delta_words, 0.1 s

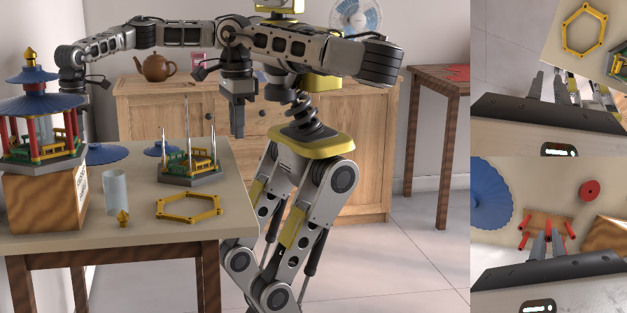R -427 431 1445, -1 100 0, 51 0 -86, 14. L -4 345 1163, 0 100 0, -27 0 96, 22. Base. Camera 1358, -1 33 94, 100 2 0

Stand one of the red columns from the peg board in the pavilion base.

R right 46 up 19 away 12 tipaway 0 close 14 L right 0 tipaway 0
